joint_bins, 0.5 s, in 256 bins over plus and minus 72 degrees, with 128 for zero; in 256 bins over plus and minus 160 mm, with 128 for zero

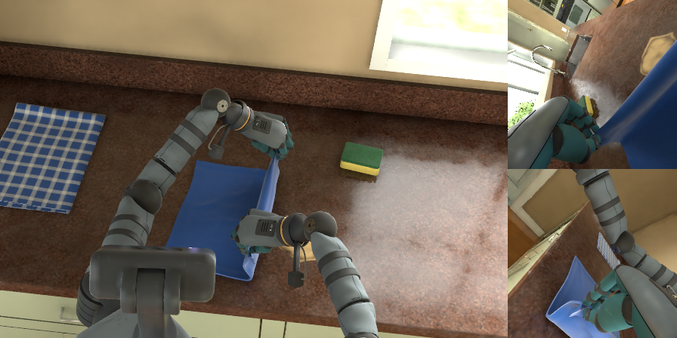R joints 98 6 -86 74 -47 60 104, 393 173 1078, 14 35 -93, -64 74 19, 0, tips 14 36 125, 22 51 126, 5 52 126, -13 47 122, -27 49 109. L joints 77 44 -32 51 76 -78 -64, 614 349 1079, 37 13 -92, -59 80 -12, 0, tips 16 -43 122, 20 -59 125, 4 -57 125, -12 -52 122, -27 -54 109. Torso joints 736. Camera -283 -570 2392, 46 51 -73, 77 -63 5

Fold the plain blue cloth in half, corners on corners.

124 113 121 137 121 100 143 0 128 128 128 128 128 128 128 128 128 128 128 128 128 128 128 109 150 139 139 140 124 118 0 128 128 128 128 128 128 128 128 128 128 128 128 128 128 128 128
